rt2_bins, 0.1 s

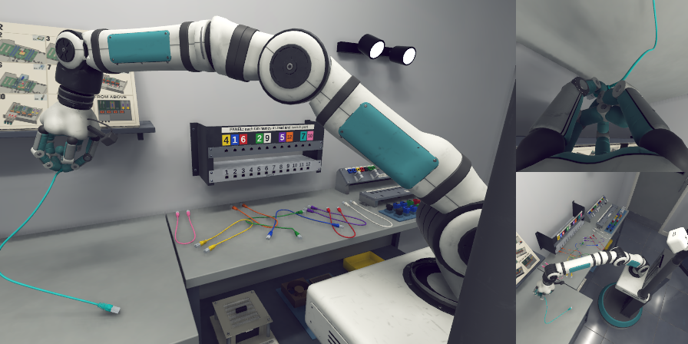R 561 596 1147, 24 30 -92, 6 94 32, 6, tips 0 -2 141, -14 5 114, 5 12 140, -9 16 142, 21 7 89. Base. Camera -142 447 1308, 87 -40 -27, -41 -91 2

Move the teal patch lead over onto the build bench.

0 135 127 116 130 133 111 255 128 128 128 128 128 128 128 128 128 128 128 128 128 128 128 128 128 128
